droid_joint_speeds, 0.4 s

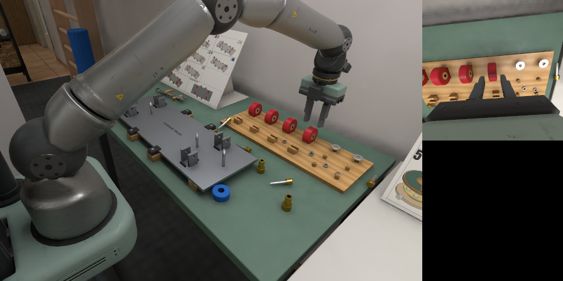R joints 15 49 6 62 -5 69 -10, 687 -133 58, 0 0 -100, 2 -100 0, 35. Torso joints 476. Base. Camera 27 -465 423, 53 65 -55, 78 -62 1

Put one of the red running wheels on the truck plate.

[0.00, 0.02, 0.00, 0.01, 0.00, -0.03, 0.00, 0.69, 0.000, 0.000, 0.000, 0.000]
